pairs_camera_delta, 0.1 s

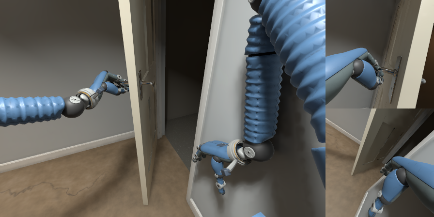R 217 306 695, 0 87 49, -40 -45 80, 154, tips 26 -17 196, 37 167 199, 7 168 200, -22 168 194. L -203 -116 799, 62 8 78, 39 83 -40, 3, tips 27 -64 195, 36 -90 201, 7 -97 200, -22 -86 194. Head -23 29. Camera 1268, 0 -87 -50

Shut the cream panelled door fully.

R: position x=-1 y=+0 z=+0 rotation rx=+0.1 ry=+0.0 rz=+0.0 | L: position x=+64 y=+10 z=-5 rotation rx=-1.1 ry=-0.8 rz=-2.7 grip=-3 thumb thumb_x=+6 thumb_y=-23 thumb_z=-9 index index_x=-1 index_y=+23 index_z=-9 middle middle_x=+1 middle_y=+13 middle_z=-5 ring ring_x=+0 ring_y=+0 ring_z=+0
